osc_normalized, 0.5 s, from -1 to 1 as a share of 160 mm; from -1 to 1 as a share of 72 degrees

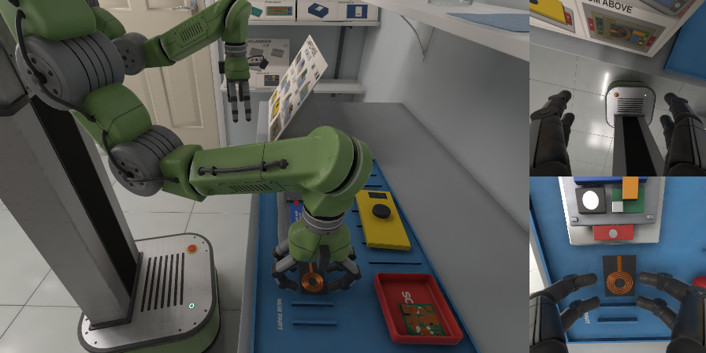R 429 -419 17, 0 0 -100, 98 -22 0, 49, tips 18 -33 131, 18 33 131, -18 32 131, -18 -33 131. L 372 122 125, 0 0 -100, 0 -100 0, 126, tips 18 74 147, 18 -74 147, -18 -74 147, -18 74 147. Base. Camera 288 -692 465, 16 79 -59, 98 -20 0

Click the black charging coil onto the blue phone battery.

[0.013, -0.003, -0.066, 0.000, 0.000, 0.000, 0.22, 0.000, 0.000, 0.000, 0.000, 0.000, 0.000, 0.000, 0.000, 0.000, 0.000, 0.000, 0.000, 0.000, 0.000, 0.000, 0.000, 0.000, 0.000, -1.00, 0.000, 0.000, 0.000, 0.000, 0.000, 0.000, 0.000, 0.000, 0.000, 0.000, 0.000, 0.000, 0.000, 0.000, 0.000]
